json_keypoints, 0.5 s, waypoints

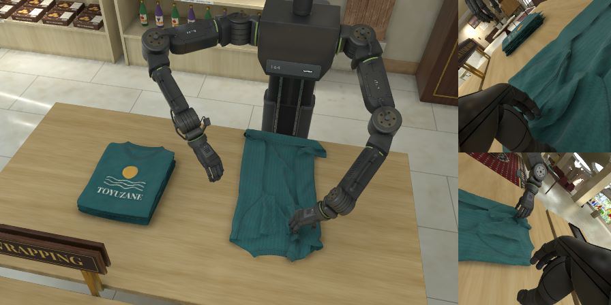R 502 -215 993, 0 0 -100, 55 84 0, 41, tips 13 12 104, 18 66 105, 3 66 105, -11 67 103, -23 69 92. L 560 110 848, 0 1 -100, -6 100 1, 47, tips 13 0 104, 18 -60 106, 3 -60 105, -10 -57 102, -23 -58 92. Base. Camera 1432 15 2055, -69 -13 -71, -20 98 1
{"right": {"points": [501.7, -215.2, 1112.6, 485.2, -240.4, 992.6, 518.4, -189.4, 992.7], "thumb": [12.6, 12.4, 104.5], "index": [17.9, 65.9, 105.4], "middle": [3.4, 66.0, 105.2], "ring": [-10.6, 67.4, 102.5], "little": [-23.2, 68.6, 91.8]}, "left": {"points": [560.1, 109.5, 968.5, 558.3, 143.5, 848.7, 562.0, 77.0, 848.2], "thumb": [12.9, -0.4, 104.4], "index": [17.8, -59.8, 105.5], "middle": [3.5, -59.6, 105.5], "ring": [-10.5, -57.1, 102.5], "little": [-23.2, -58.4, 91.8]}, "base": [0.0, 0.0, 0.000]}

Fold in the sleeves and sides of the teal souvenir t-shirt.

{"right": {"points": [502.2, -215.9, 1111.9, 485.7, -241.1, 991.9, 518.9, -190.1, 992.0], "thumb": [12.8, 11.8, 104.5], "middle": [3.4, 65.9, 105.2], "ring": [-10.6, 67.2, 102.5]}, "left": {"points": [559.1, 103.1, 967.6, 557.6, 132.5, 847.7, 560.8, 74.5, 847.5], "thumb": [13.0, -10.5, 104.4], "index": [17.8, -61.2, 105.0], "middle": [3.4, -61.5, 105.0], "ring": [-10.5, -62.6, 102.5], "little": [-23.3, -64.4, 91.9]}}
